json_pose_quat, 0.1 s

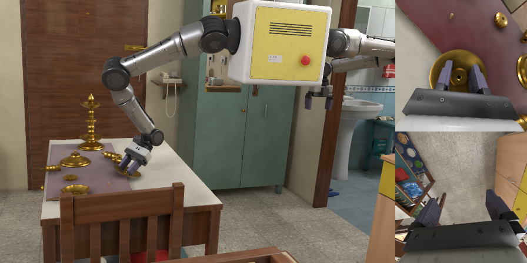R 260 -365 288, 0 0 -100, 0 -100 0, 94. L 188 508 37, -42 64 -65, 72 67 19, 36. Base. Camera -1295 629 560, 94 -26 -23, -25 -97 6
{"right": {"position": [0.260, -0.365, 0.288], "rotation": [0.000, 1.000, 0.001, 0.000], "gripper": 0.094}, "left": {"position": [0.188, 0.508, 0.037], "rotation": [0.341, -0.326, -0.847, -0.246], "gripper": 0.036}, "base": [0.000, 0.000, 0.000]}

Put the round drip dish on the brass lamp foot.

{"left": {"position": [0.187, 0.508, 0.038], "rotation": [0.341, -0.326, -0.847, -0.245], "gripper": 0.000}}
